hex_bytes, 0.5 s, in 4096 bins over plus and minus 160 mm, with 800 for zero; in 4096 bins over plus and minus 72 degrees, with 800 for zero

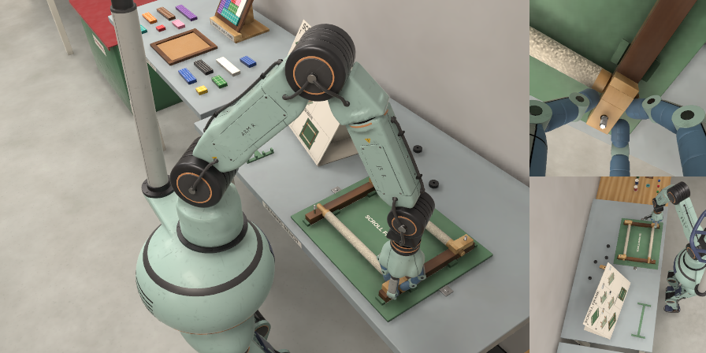R 204 999 723, -3 100 6, 52 7 -85, 24, tips 0 -28 147, 12 10 143, -12 10 144. Base. Camera 1047, -6 66 75, 100 10 0

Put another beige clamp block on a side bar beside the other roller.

7FE7FE7F0800800800B8B8007F780689083181D79D82C81B800800800
